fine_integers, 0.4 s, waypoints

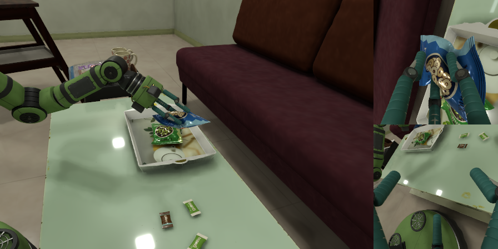R 433 -24 216, 16 92 -36, 98 -18 -2, 102. L 527 537 139, 80 20 -57, -7 -91 -41, 36. Camera 757 -147 515, -26 83 -49, 95 31 3
43271,-2361,21572,-16361,-13506,-11029,10195,52657,53672,13852,-24934,3498,-12179,3588

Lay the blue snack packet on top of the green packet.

43272,-2365,21558,-16373,-13509,-11032,10197,45483,59330,9157,-24886,3860,-12354,3533
